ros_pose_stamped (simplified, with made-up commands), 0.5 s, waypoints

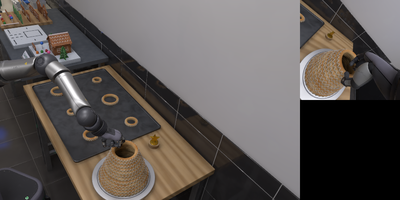R 50 -749 193, 0 0 -100, 51 -86 0, 12, tips 14 22 91, 14 57 92, 5 37 62, -9 34 55. Base. Camera -652 -1095 1022, 77 23 -60, 35 -93 9
pose: {position: {x: 0.0501, y: -0.7491, z: 0.1934}, orientation: {x: 0.965, y: 0.264, z: 0.001, w: 0.001}}
gripper: {position: 0.0122}
thumb: {thumb_x: 0.0139, thumb_y: 0.0219, thumb_z: 0.0907}
index: {index_x: 0.0144, index_y: 0.0568, index_z: 0.0919}
middle: {middle_x: 0.0054, middle_y: 0.0366, middle_z: 0.0618}
ring: {ring_x: -0.0087, ring_y: 0.0336, ring_z: 0.0550}
base: {forward: 0.0000, left: 0.0000, turn_left: 0.000}

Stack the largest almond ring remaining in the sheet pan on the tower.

pose: {position: {x: 0.2249, y: -0.6488, z: 0.1884}, orientation: {x: 0.882, y: 0.471, z: 0.004, w: 0.000}}
gripper: {position: 0.0123}
thumb: {thumb_x: 0.0139, thumb_y: 0.0220, thumb_z: 0.0907}
index: {index_x: 0.0139, index_y: 0.0574, index_z: 0.0918}
middle: {middle_x: 0.0048, middle_y: 0.0369, middle_z: 0.0614}
ring: {ring_x: -0.0087, ring_y: 0.0336, ring_z: 0.0551}
base: {forward: -0.0001, left: -0.0001, turn_left: 0.000}
